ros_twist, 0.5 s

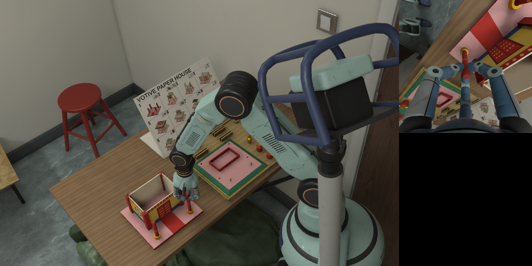R 443 -26 114, 6 -3 -100, 96 -26 7, 8, tips 0 -12 146, 11 6 146, -10 6 146. Base. Camera -25 841 1376, 29 -66 -69, -94 -32 -10

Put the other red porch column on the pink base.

twist: {linear: {x: -0.001, y: 0.000, z: -0.032}, angular: {x: 0.00, y: 0.00, z: 0.00}}
gripper: {position: 0.000}
thumb: {thumb_x: 0.000, thumb_y: 0.000, thumb_z: 0.000}
index: {index_x: 0.000, index_y: 0.000, index_z: 0.000}
middle: {middle_x: 0.000, middle_y: 0.000, middle_z: 0.000}
cmd_vel: {linear: {x: 0.000, y: 0.000}, angular: {z: 0.000}}
